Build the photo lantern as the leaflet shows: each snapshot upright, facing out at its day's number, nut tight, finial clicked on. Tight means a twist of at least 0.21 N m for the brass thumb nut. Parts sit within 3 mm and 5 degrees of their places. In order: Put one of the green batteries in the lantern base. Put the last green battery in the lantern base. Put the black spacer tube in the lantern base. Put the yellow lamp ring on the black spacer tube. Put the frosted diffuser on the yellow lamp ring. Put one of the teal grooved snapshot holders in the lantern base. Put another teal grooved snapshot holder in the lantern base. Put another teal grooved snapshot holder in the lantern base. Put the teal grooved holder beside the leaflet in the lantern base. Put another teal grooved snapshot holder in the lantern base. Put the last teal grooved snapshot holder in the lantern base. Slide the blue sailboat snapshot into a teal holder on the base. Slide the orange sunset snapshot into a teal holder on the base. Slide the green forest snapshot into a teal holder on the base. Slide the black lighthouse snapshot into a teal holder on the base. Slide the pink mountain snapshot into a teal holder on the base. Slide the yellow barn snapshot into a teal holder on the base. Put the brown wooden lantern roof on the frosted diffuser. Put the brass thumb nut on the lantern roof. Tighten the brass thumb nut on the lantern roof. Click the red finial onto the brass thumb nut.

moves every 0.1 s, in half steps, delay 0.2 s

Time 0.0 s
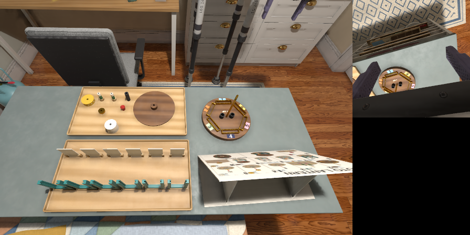C558 R605600430500600499600500496110e664583484

hold
R500494500
R500480500e500480500
R500464500e500464500
R500456500e500456500
R500460500e500460500
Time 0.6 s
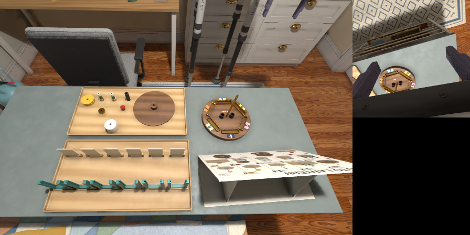C558 R605597430500600499600500496110e664582484

R500472500e500470500
hold
R500498500
hold
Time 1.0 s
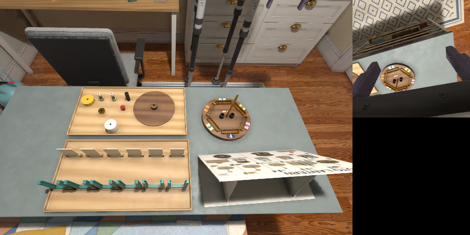C558 R605590430500600499600500496110e664573484

hold
hold
B502499499
B509496496
B522490491
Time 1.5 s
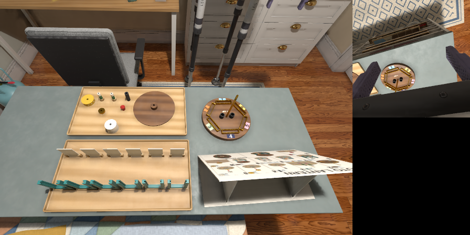C558 R604590430500600499600500496110e664573484

B536484486
B547479482
B553476479
B555475478
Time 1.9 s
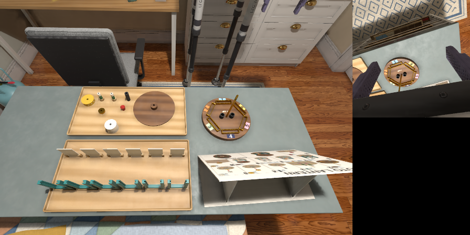C558 R595589419500600499600500493110e658573474

B552476479
B545479481
B535484485
B522490491
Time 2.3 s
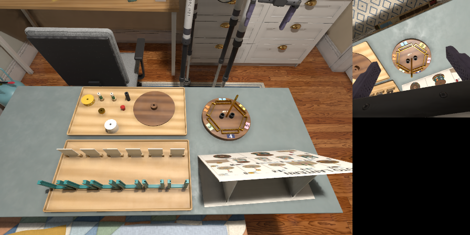C558 R575590395500600500599500486110e641573447

B509496497
hold
B500500500
B502499499
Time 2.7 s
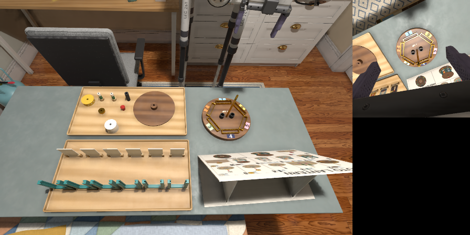C558 R567590387500600500599500484110e632573434

B504499498
B505498498
B506497498
B506497498
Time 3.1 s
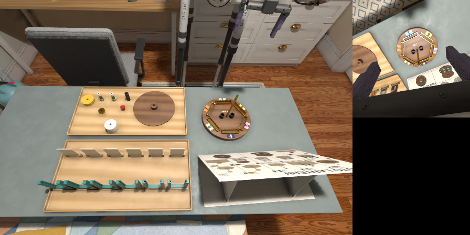C558 R566590387500600499599500484110e632573434

B507497497
B508497497
B508497497
B508496496
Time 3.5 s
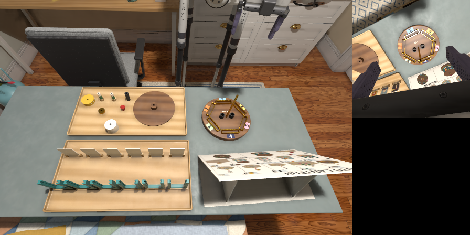C558 R563590384500600499599500483110e630573431

B509496496
B510496496
B510496496
B510495496
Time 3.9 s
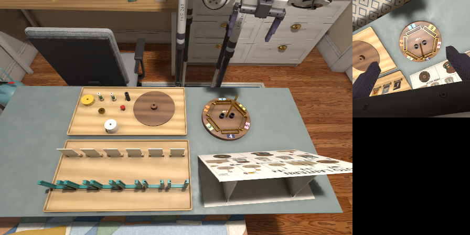C558 R560589381500600499598500482110e627573427

B510495496
B510496496
B510496496
B510496496
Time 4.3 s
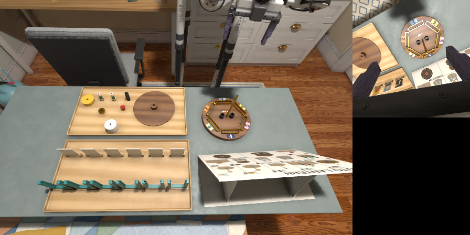C558 R555589377500600499598500481110e623573422

B509496496
B509496496
B508496497
B508496497
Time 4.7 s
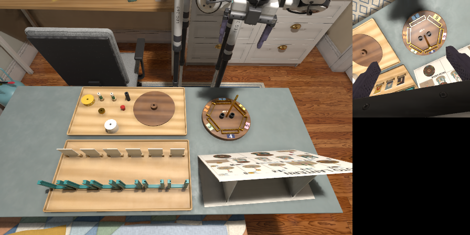C558 R552590373500600499598500480110e620573417

B507497497
B507497497
B506497498
B505498498
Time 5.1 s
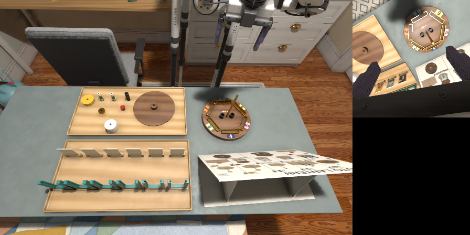C558 R548590370500600499598500479110e616573414

B504498498
B503499499
B503499499
hold
